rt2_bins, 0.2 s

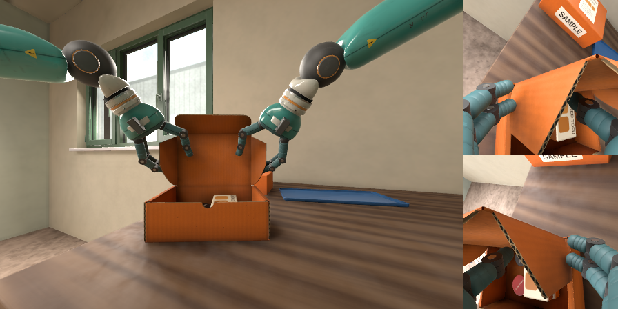R 584 -56 150, 52 45 -72, 7 -87 -49, 59, tips 0 -40 146, 12 38 146, -12 36 147. L 581 147 149, 53 -44 -73, -3 -87 50, 59, tips 0 39 145, 12 -38 147, -12 -36 146. Base. Head 0 0. Camera 182 0 160, 100 0 0, 0 -100 0

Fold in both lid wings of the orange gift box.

0 130 117 131 129 132 135 136 128 128 128 128 128 128 128 128 128 129 139 131 127 130 120 138 128 128 128 128 128 128 128 128 128 128 128 128 128 128
